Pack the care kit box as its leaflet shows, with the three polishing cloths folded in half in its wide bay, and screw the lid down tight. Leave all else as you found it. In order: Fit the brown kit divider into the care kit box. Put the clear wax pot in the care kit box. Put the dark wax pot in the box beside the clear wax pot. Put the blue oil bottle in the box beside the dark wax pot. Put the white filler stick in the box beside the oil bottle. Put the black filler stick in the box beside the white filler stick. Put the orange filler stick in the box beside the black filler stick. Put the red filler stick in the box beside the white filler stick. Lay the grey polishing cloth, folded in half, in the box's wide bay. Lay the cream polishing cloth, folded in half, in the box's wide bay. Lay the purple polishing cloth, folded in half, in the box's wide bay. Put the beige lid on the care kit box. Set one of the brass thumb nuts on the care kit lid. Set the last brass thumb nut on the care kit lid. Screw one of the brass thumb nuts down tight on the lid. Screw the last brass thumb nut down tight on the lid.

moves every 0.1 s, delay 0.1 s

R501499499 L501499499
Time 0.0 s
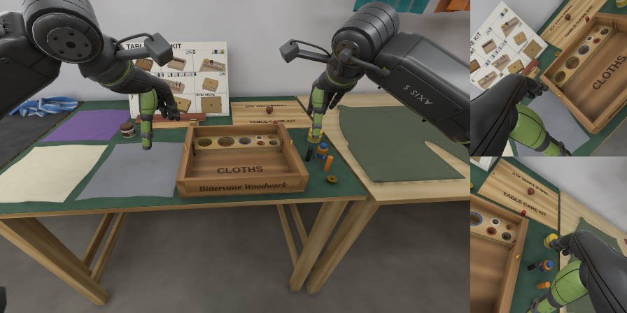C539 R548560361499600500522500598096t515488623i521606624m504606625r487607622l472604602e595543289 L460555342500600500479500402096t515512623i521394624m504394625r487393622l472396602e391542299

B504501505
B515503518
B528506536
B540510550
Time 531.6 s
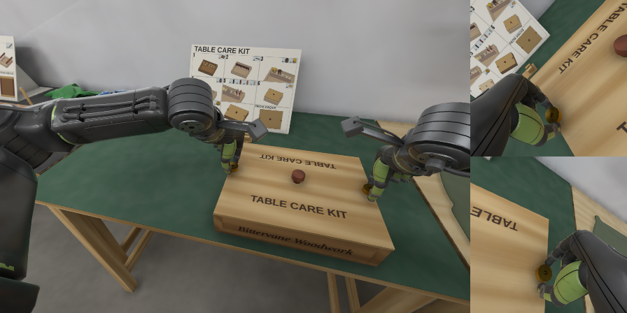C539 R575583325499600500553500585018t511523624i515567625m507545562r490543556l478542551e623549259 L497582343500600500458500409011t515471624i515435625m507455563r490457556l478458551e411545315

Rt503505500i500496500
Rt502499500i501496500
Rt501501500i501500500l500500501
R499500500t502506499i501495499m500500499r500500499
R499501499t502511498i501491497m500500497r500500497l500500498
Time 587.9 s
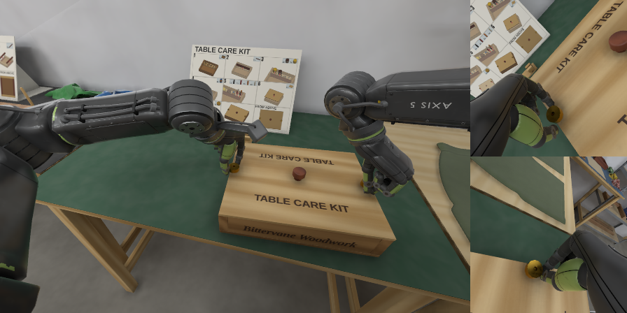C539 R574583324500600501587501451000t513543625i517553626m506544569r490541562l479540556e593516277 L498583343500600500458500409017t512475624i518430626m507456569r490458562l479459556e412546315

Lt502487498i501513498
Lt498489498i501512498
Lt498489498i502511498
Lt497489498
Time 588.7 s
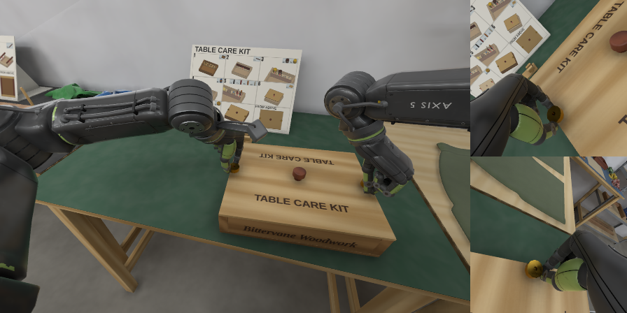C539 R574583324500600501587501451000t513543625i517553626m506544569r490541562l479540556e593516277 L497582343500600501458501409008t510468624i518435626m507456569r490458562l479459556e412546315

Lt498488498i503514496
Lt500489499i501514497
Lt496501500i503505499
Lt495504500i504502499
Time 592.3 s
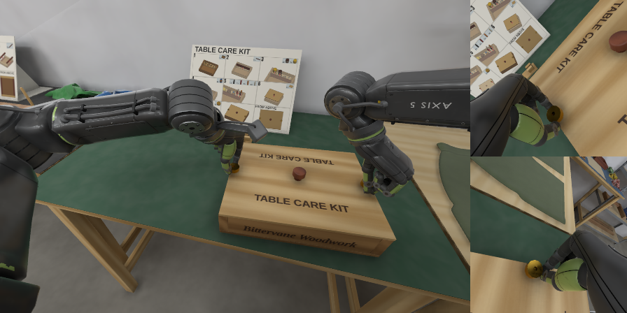C539 R574583324500600501587501451000t513543625i517553626m506544569r490541562l479540556e593516277 L497582343500600500458500409010t514470624i515435626m507456569r490458562l479459556e412546315

Lt496489498i505512497
Lt496488498i505512497
Lt498488498i505513497
Lt499488499i503514497
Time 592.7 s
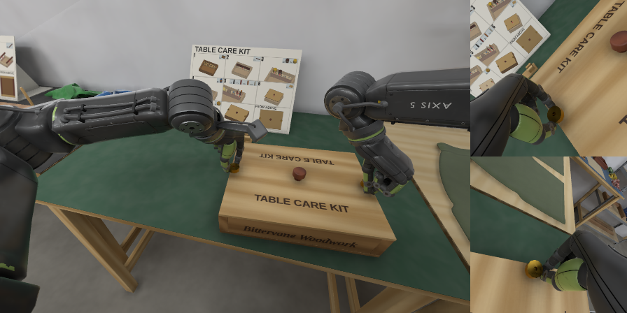C539 R574583324500600501587501451000t513543625i517553626m506544569r490541562l479540556e593516277 L497582343500600501458501409006t508467624i521435626m507456569r490458562l479459556e412546315

Li501514497
Lt496501500i503504499
Lt495504500i504501499
Lt495506500
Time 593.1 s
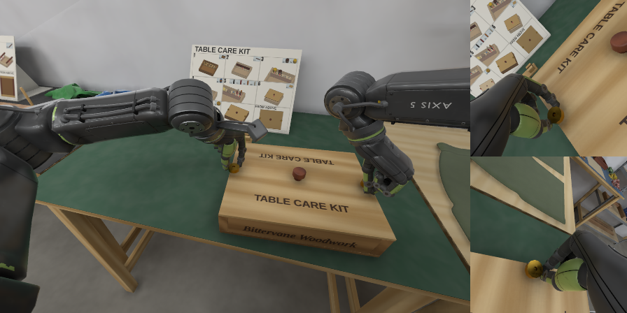C539 R574583324500600501587501451000t513543625i517553626m506544569r490541562l479540556e593516276 L497582343500600501458501409000t502461624i529438627m507456569r490458562l479459556e412546315

L501500498t499507500i499497499
Lt507509501i492494500
Lt515509500i486493500
Lt516506500i485495500
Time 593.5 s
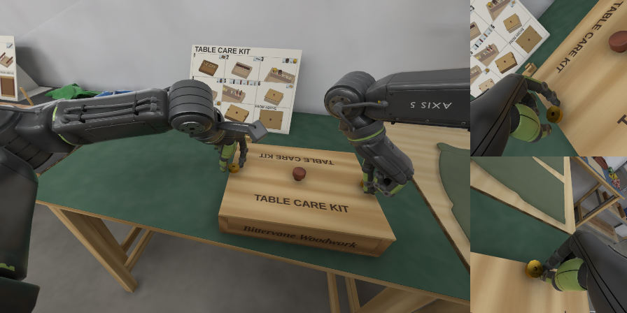C539 R574583324500600501587501451000t513543625i517553626m506544569r490541562l479540556e593516277 L498583343500600500458500409009t500469624i529435626m507456569r490458562l479459556e412546315

Lt511500499i491501499
Lt505493499i497507499
Lt502488498i501512498
Lt498488498i501512498
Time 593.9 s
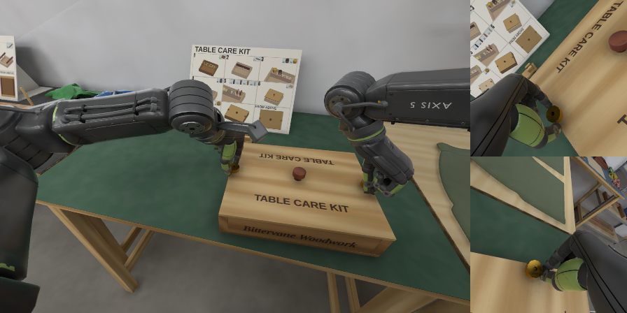C539 R574583324500600501587501451000t513543625i517553626m506544569r490541562l479540556e593516277 L498583343500600500458500409013t516473624i515432625m507456569r490458562l479459556e412546316

Li501511498
Lt497490498i502511498
Lt498490497i504511497
Lt497489498i505511497
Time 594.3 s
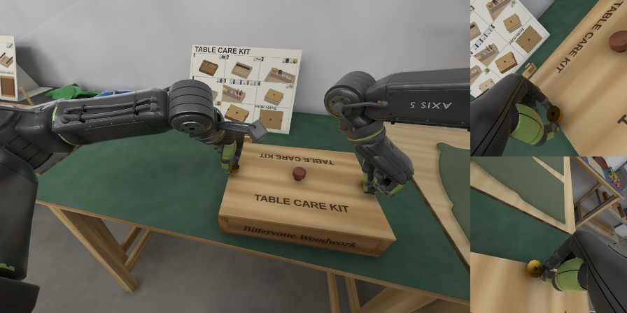C539 R574583324500600501587501451000t513543625i517553626m506544569r490541562l479540556e593516277 L498583343500600500458500409010t513470624i515435626m507456569r490458562l479459556e412546315

Lt497488498i506512497
Lt497487498i505513497
Lt498487498i503514497
Li501514497
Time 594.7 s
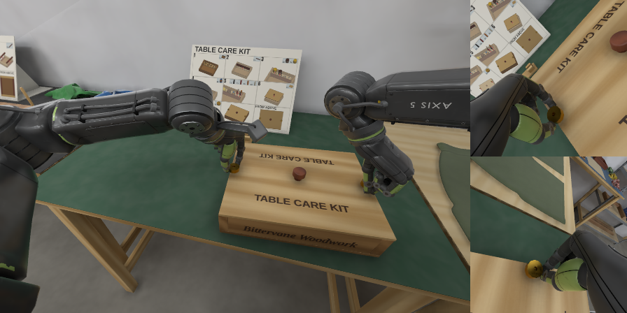C539 R574583324500600501587501451000t513543625i517553626m506544569r490541562l479540556e593516277 L497583343500600501458501409005t507466624i523436626m507456569r490458562l479459556e412546315

Lt496500501i503505500
Lt496503501i504502499
Lt494505501i504500499
Lt497505500i501499499
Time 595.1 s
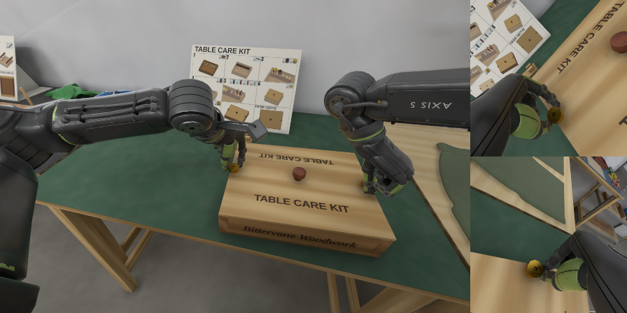C539 R574583324500600501587501451000t513543625i517553626m506544569r490541562l479540556e593516276 L498582343500600501458501409002t501463624i530438627m507456569r490458562l479459556e412546315

Lt504507500i495495500
Lt513508500i488494500
Lt517508500i484494500
Lt513503499i488498499
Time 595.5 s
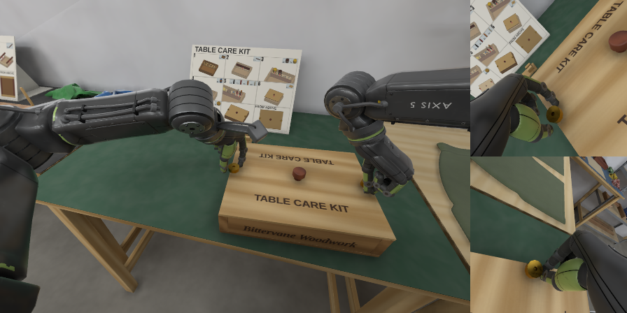C539 R574583324500600501587501451000t513543625i517553626m506544569r490541562l479540556e593516277 L498583343500600500458500409011t503471624i526433626m507456569r490458562l479459556e412546315

Lt507497499i494505499
Lt503490498i500511498
Lt501487498i502513498
Lt498489498i502511498
